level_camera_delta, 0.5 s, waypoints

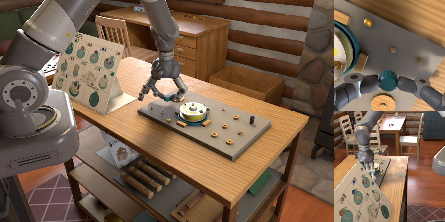R -12 556 1028, 0 100 0, -93 0 37, 25, tips 0 -27 158, 30 106 171, 0 21 160, -30 108 170. Base. Camera 629, -1 51 86, 100 2 0

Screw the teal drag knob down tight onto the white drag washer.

R555474457500426500485t500502499i500500500m500497499r500498500 B500500500
